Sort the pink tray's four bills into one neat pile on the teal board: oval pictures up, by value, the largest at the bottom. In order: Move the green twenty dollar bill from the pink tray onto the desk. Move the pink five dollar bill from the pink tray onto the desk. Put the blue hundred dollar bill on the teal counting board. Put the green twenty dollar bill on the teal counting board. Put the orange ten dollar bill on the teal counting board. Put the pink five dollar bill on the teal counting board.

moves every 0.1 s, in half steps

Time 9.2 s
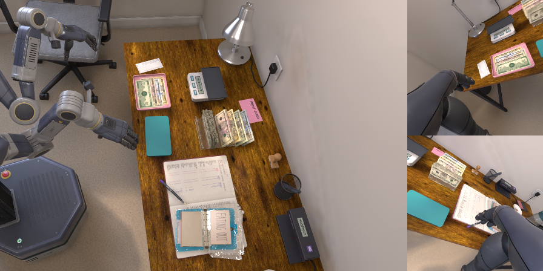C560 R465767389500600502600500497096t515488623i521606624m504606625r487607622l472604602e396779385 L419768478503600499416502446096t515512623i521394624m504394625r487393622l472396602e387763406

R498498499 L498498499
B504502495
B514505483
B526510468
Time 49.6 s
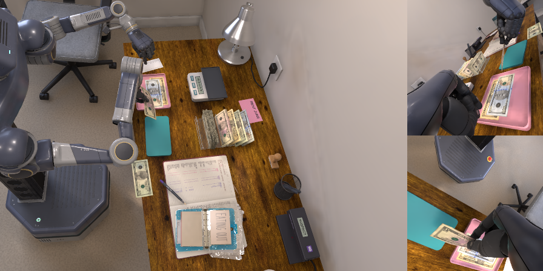C560 R483798447563577515422563503000t515542626i516554626m506544569r491541561l479540556e471763372 L479803504529590469437543565000t521456580i517452624m506457575r490459566l478461560e378791525

R507494393501500496500e509516401
R509494393
R509496393499500498500e497500401
R507496395499500496500e491490393
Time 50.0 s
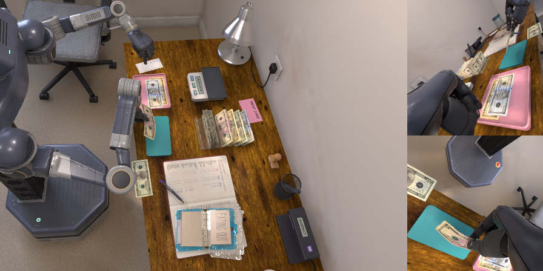C560 R485797423565575516424565503000t514542626i516554626m506544569r491541561l479540556e471765350 L479803504529590469437543565000t521456580i517452624m506457575r490459566l478461560e378791525

R507498395501500496500e481498399
R507500395501500496500e472502396
R508502393e463490396
R509504393499502496500e454490394
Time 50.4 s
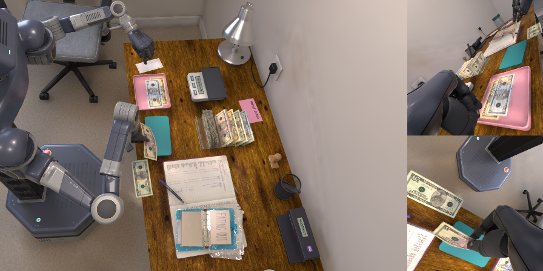C560 R487797400567572517426567503000t514542626i516554626m506544569r491541561l479540556e465764326 L479803504529590469437543565000t521456580i517452624m506457575r490459566l478461560e378791525

R509508395501500496500e445504406
R507508395501500496500e435516412
R507512395501500496500e427522419
R509514395501500494500e419524425
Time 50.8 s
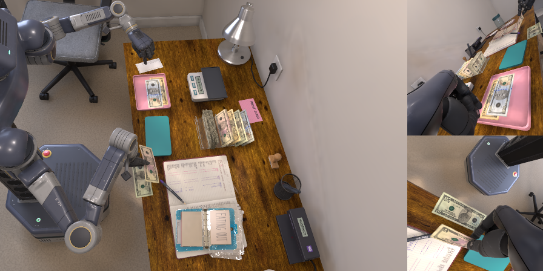C560 R489800377569570518429570504000t514542626i516554626m506544569r491541561l479540556e450767306 L479803504529590469437543565000t521456580i517452624m506457575r490459566l478461560e378791525

R509516397e417522435
R507518397499502496500
R507520397499502494500
R509520397501500494500
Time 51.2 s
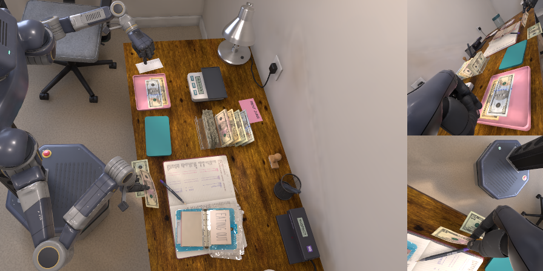C560 R491804355572567518432573505000t514542625i516554626m506544569r491541561l479540556e431773293 L479803504529590469437543565000t521456580i517452624m506457575r490459566l478461560e378791525

R508522401501500494500
R505524411501500494500e425516480
R503530429502500490500
R503538445501500486500
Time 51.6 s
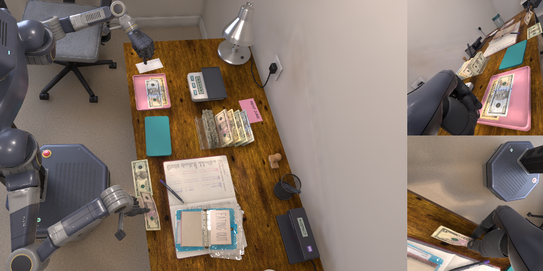C560 R492810337576562519436577506000t514542625i516554626m506544569r491541561l479540556e413778289 L479803504529590469437543565000t521456580i517452624m506457575r490459566l478461560e378791525

R501542463502500484500
R497542479504502484500
R490538489503502488500
R483534494501500494500
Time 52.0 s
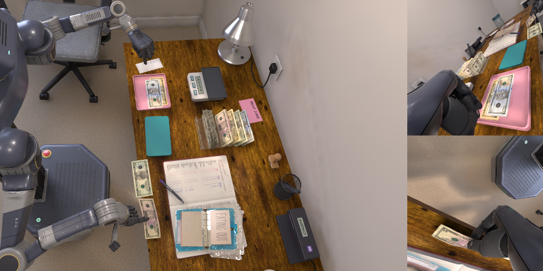C560 R492819333582553520444583508000t514542625i516554626m506544569r491541561l479540556e400787291 L479803504529590469437543565000t521456580i517452624m506457575r490459566l478461560e378791525

R483530496
R484524496
R490514498
hold
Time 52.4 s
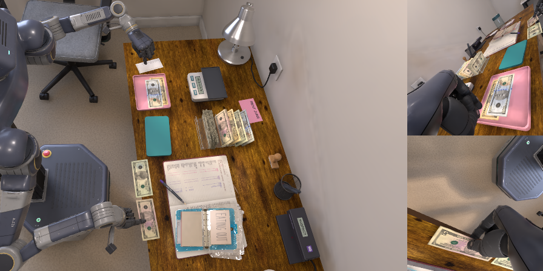C560 R489823332582553520445583508000t514542625i516554626m506544569r491541561l479540556e395790293 L479803504529590469437543565000t521456580i517452624m506457575r490459566l478461560e378791525

hold
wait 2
R496504499
R496510499
R500506500t501504498i501494498m500500501r499500501l500500501
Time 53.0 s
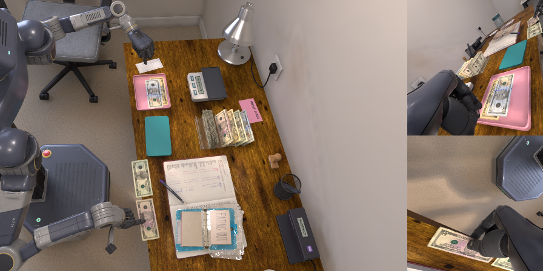C560 R489824332582553520444583508000t514542625i516554626m506544569r491541561l479540556e395790293 L479803504529590469437543565000t521456580i517452624m506457575r490459566l478461560e378791525

R502500499t501500499i500498499m500500503r500500502l500500502
R504500499t501492499i499506499m500500505r500500502l500499504
R502504499t501497499i500502499r500500502l501499503
R502506499t501489499i499510499r500500502l500500502
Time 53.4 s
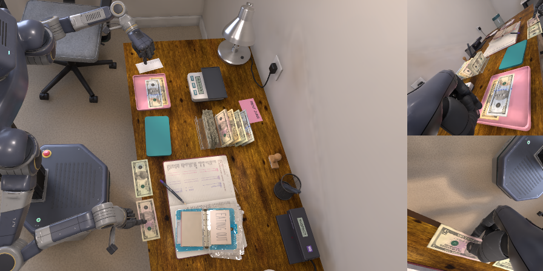C560 R490825332582553520444583508000t515537624i516557625m506544574r490541564l478539559e395790293 L479803504529590469437543565000t521456580i517452624m506457575r490459566l478461560e378791525

R502506499t500496500i500504500r500500502
R502506499t500493500i499507500
R500508498
Rl501500500
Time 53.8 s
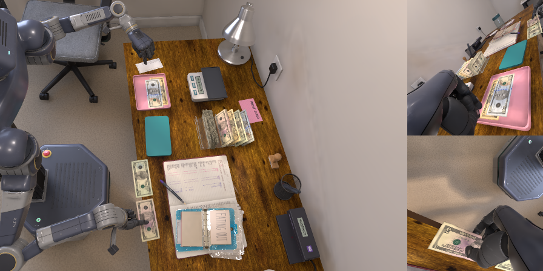C560 R490827332582553520445583508008t515530624i515563625m506544574r490541565l478539560e395791294 L479803504529590469437543565000t521456580i517452624m506457575r490459566l478461560e378791525

hold
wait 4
R498500501
hold
hold
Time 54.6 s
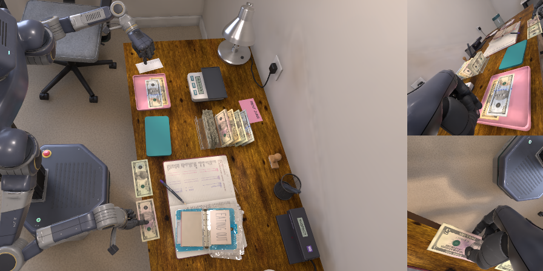C560 R490827332582553520444583508009t515529624i515564625m506544574r490541565l479539560e395791294 L479803504529590469437543565000t521456580i517452624m506457575r490459566l478461560e378791525

hold
R477498494 L504522484
R455492491 L509544469
R458472504498498510500 L511556462
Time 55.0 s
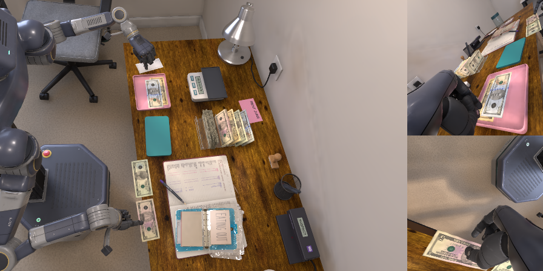C560 R484826331582554520444582508009t515529624i515564625m506544574r490541565l479539560e390791294 L480810500529590469437543565000t521456580i517452624m506457575r490459566l478461560e378794523

R472450522495498521500 L511558462e501528480
R483440543492498525500 L509554469e498522483
R489440563493496521500t500499500i500501500 L504542483
R493452581497498514500e600462495 L499534494
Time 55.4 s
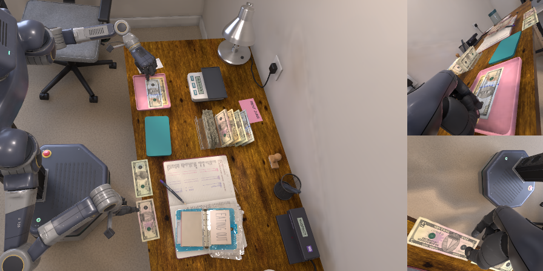C560 R481814342571568519431572502010t515529624i515564625m506544574r490541565l479539560e405782289 L482821494529590469437543565000t521456580i517452624m506457575r490459566l478461560e379799519

R496468594 L498530500
R496476600t500499500 L498518500
R498478602t500499500i500501500 L499506498
R498480600 L501502488
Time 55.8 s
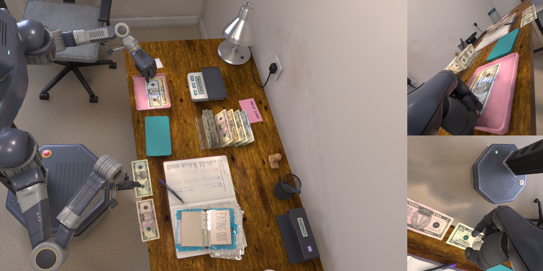C560 R480809364571568519430571503011t515528624i515565625m506544574r490541565l479539560e427778294 L482824494530590469437543565000t521456580i517453624m506457575r490459566l478461560e378801518

R498480600t500499500i500502500 L504502476
R498480600 L505502470
R498482600t500499500e594476572 L503502472
R496486602t500499500e586474578 L500502482
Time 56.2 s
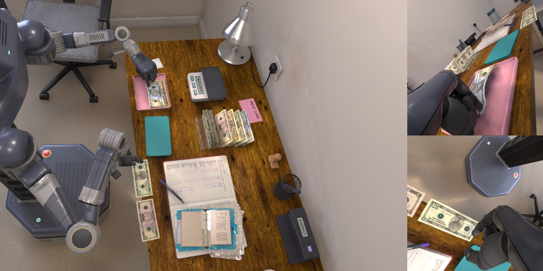C560 R480805386570569518430571503013t515527624i516567625m506544574r490541565l479539560e449775307 L483824489530590469437543565000t521456580i517453624m506457575r490459566l478461560e379802517

R494488601
R494490601
R494492601500500500500
R494498601
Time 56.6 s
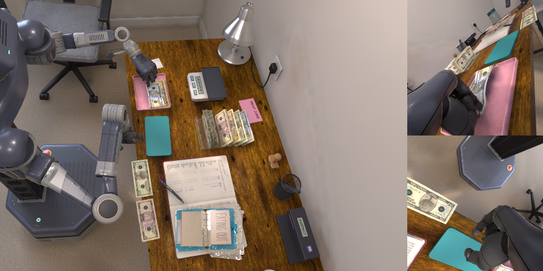C560 R480803409570569518430571503013t515527624i516567625m506544574r490541565l479539560e464770328 L483824489530590469437543565000t521456580i517453624m506457575r490459566l478461560e379802517

R492502601500502502500
R490506600
R490510600502502500500e518488597
R490514600501502502500e510488595
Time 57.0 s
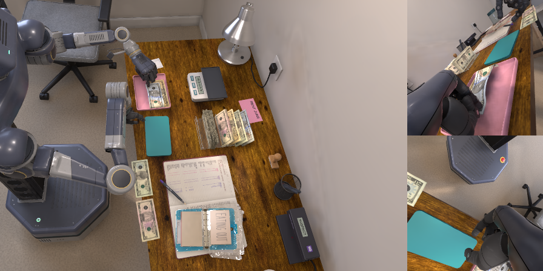C560 R478805432570570516429570504013t515527624i516567625m506544574r490541565l479539560e471768351 L483824489530590469437543565000t521456580i517453624m506457575r490459566l478461560e379802517

R492514599e502494593
R497516598e495492596
R503518597502500500500
R508520593
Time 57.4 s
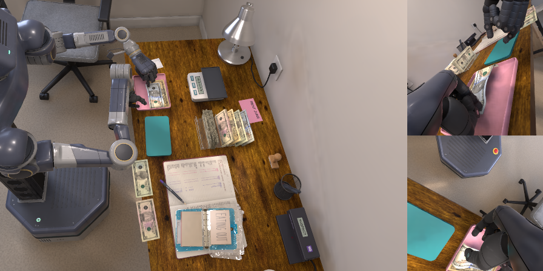C560 R478809454569571515428569504013t515527624i516567625m506544574r490541565l479539560e470766372 L483824489530590469437543565000t521456580i517453624m506457575r490459566l478461560e379803517

R510522585
R511518566
R508512545
R505504522
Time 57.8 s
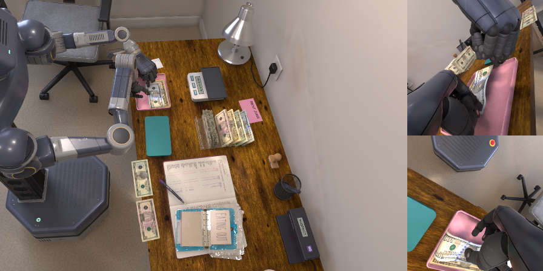C560 R480813467569571516428569504013t515527624i516567625m506544574r490541565l479539560e466766386 L483824489530590469437543565000t521456580i517452624m506457575r490459566l478461560e379803517

R501500506
hold
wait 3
R501500496
hold
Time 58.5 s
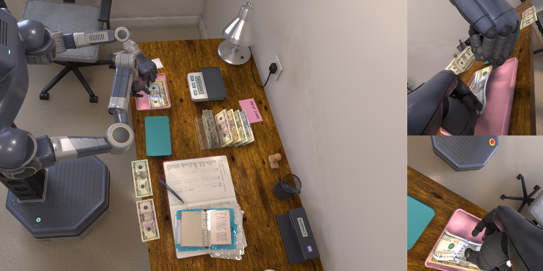C560 R480813467569571516428569504013t515527624i516567625m506544574r490541565l479539560e466766387 L483824489530590469437543565000t521456580i517453624m506457575r490459566l478461560e379803517

hold
R499498498
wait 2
R501512506
R502526517
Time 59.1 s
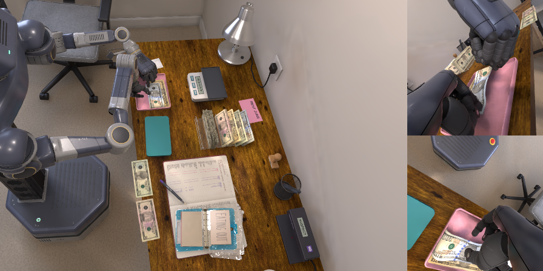C560 R481815468569571516428569504013t515527624i516567625m506544574r490541565l479539560e465767387 L483824489530590469437543565000t521456580i517453624m506457575r490459566l478461560e379803517

R507528520
R517522516 Li500500499
R521512513 Li500501499
R526502510 L498500500i501503499
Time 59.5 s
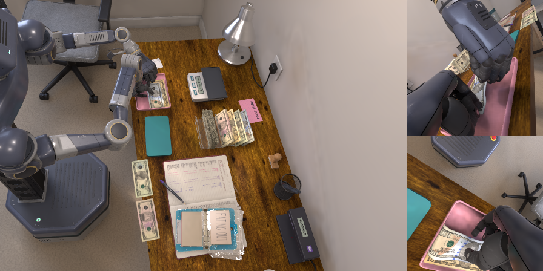C560 R485819472569571516428569504013t515527624i516567625m506544574r490541565l479539560e463768391 L483824489530590469437543565000t521456580i517452624m506457575r490459566l478461560e379803517

R526496510 L495494511i500503499
R522498510t500504500i499498500 L492484523i501506498
R509498506i499497500 L491462531e497476520
R498500501t500504500 L490444535i500501500e498466526
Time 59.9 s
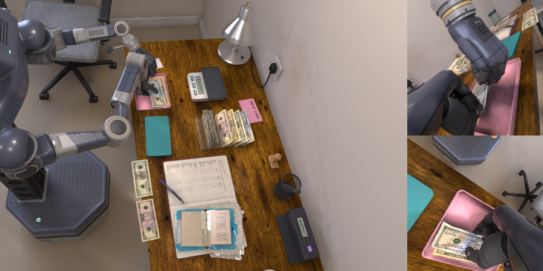C560 R489819475569571516428569504009t515530624i515565625m506544574r490541565l479539560e462767394 L482818494529590469437543565000t521456580i518457622m506457575r490459566l478461560e378800519

R494500501t500504500i500496500 L486432540i500498501e497462528
L483430543i499496502
R496500499t500504500i500496500 L485440537i499496501
R496500499t500504500i500496500 L490458526
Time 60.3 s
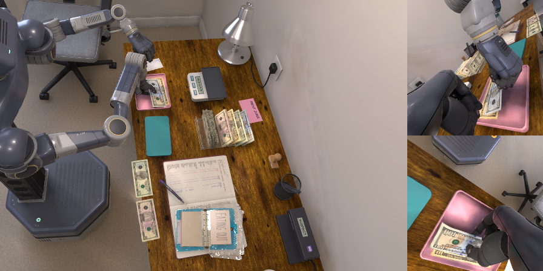C560 R488819475569571516428569504003t515534624i515561625m506544574r490541565l479539560e462767394 L479805503530590469437543565000t521456580i518454624m506457575r490459566l478461560e378793524

R494500499t500504500 L495478513
R494500501t500504500i501496500 Li500498501
R494500501t500504500i501496500 Li500498501
Rt500504500i501496500 L499498498
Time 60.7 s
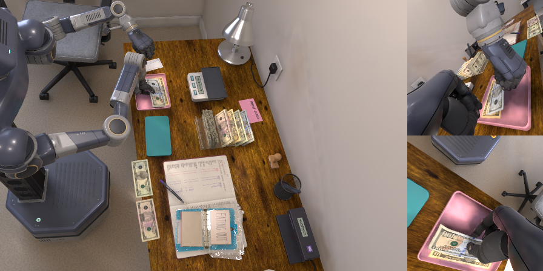C560 R487820475569571516428569504000t515539624i516556625m506544574r490541565l479539560e461767394 L479804504529590469437543565000t521456580i518453624m506457575r490459566l478461560e378791525

R494500499t500504500i500496500
R494498499t500504500i500496500
R496484499t500505500i500496500
R499468498t500506500i501495499e503480503
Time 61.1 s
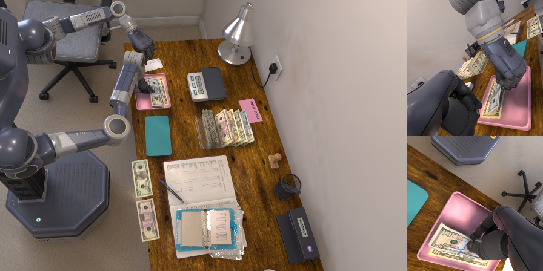C560 R486818476569571516428569504000t515540625i516554626m506544574r490541565l479539560e461767395 L479803504529590469437543565000t521456580i518453624m506457575r490459566l478461560e378791525

R499460496500500502500i501494498e504476501
R500456492499500506500t500507499i501493498e503476503
R503448486497502512500t500506498m500500499e502472507
R504440484497502514500t500508497i501492498m500500498r500500498l500500498
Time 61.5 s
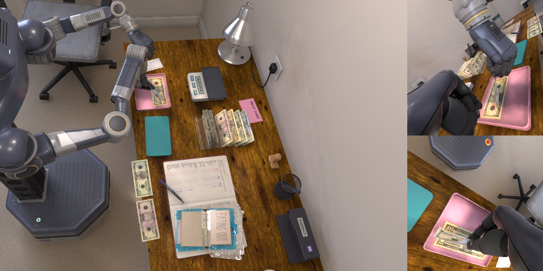C560 R487808474564575515424565504000t515541626i516554626m506544574r490541565l479539560e463761395 L479803504529590469437543565000t521456580i518453624m506457575r490459566l478461560e378791525

R503448486497500512500m500500497r500500497
R501462488498500510500t501509497m500500497l500500497
R500478492m500500497
Rr500500499
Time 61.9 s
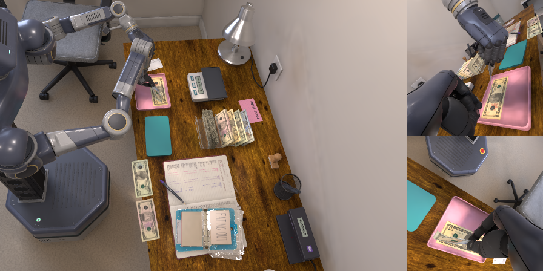C560 R487801472560579514420560503000t514540626i516552626m506544570r490541563l479539557e463757395 L479803504529590469437543565000t521456580i518453624m506457575r490459566l478461560e378791525

Rl500501499
hold
R499498498
R499498494
R502500474500502498500
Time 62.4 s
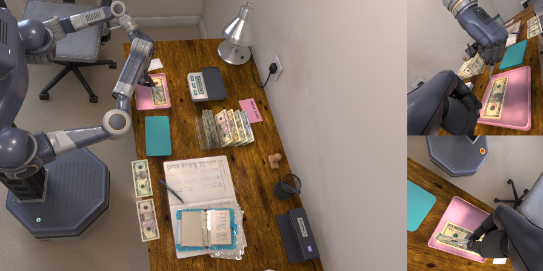C560 R487801472560579514420560503000t514540626i516552626m506544570r490541562l479540556e463757395 L479803504529590469437543565000t521456580i518453624m506457575r490459566l478461560e378791525

R506502448501502494500
R508504424502504492500
R512506408502506492500e532516411
R514506400502506490500
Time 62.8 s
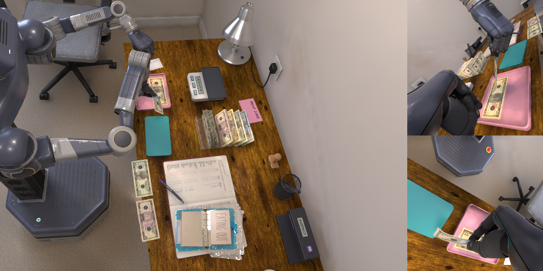C560 R490802457565575513424564506000t514540626i516552626m506544570r490541562l479540556e469761379 L479803504529590469437543565000t521456580i518453624m506457575r490459566l478461560e378791525

R512506398500506490500
R512506400500506490500
R513508404500506490500
R510516416501506494500e497518419
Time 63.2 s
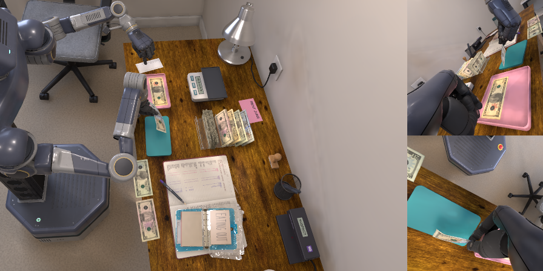C560 R493803435571569511430570510000t514540626i516552626m506544570r490541562l479540556e472766357 L479803504529590469437543565000t521456580i518453624m506457575r490459566l478461560e378791525

R508524432501504496500e494514433
R505532452
R502540466
R495540480
